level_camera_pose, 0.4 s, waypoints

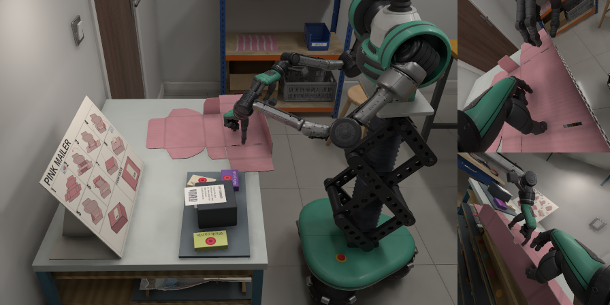R 119 824 1476, -34 89 -32, -66 -46 -59, 44, tips 11 20 124, 24 79 125, 6 79 125, -10 41 66, -21 39 60. L 39 885 1344, -1 100 -1, 31 0 -95, 50, tips 16 -3 124, 13 -92 125, 6 -44 73, -10 -40 65, -21 -39 59. Base. Camera 901, 0 58 81, 100 0 0
R530706619466589468434454441044t500500500i500500500m500500500r500500500l500500500 L510721586499600499531500405050t500500500i500500500m500500500r500500500l500500500 B500500500

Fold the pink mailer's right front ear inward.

R535709627472589464444454431056t504492500i500503500m500503500l500500501 L511727585501600497531496405053t499503500i503499501
